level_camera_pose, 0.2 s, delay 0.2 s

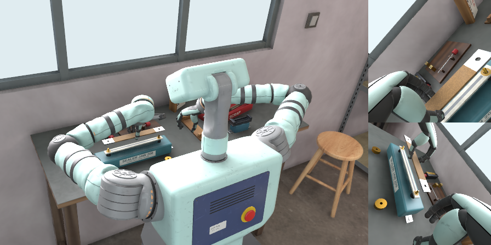R 85 816 1176, 0 100 1, -91 -1 41, 36, tips 13 15 104, 17 64 105, 4 63 105. L -115 822 1118, 1 100 1, 49 0 -87, 24, tips 13 -21 104, 18 -57 106, 3 -57 105. Base. Camera 1787, 5 56 83, 100 -9 0
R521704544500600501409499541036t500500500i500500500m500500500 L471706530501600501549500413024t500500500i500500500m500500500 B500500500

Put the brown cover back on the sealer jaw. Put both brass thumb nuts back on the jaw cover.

R521704544500600501409499541035 L472710529502600501549500413009t501489497i500507499m500504499
